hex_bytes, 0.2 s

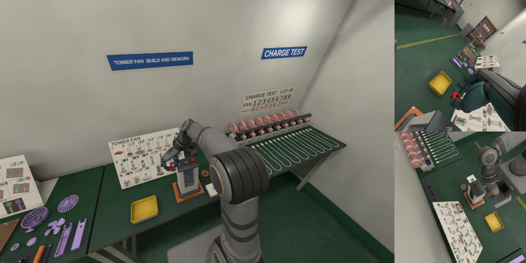R -120 498 386, 0 100 0, -94 0 -33, 14, tips 13 26 104, 20 51 105, 5 53 105. Base. Camera 776, 0 60 80, 100 0 0

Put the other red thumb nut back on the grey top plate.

79A74D7CA8187F353BFE3800800800800800800800800800800800800
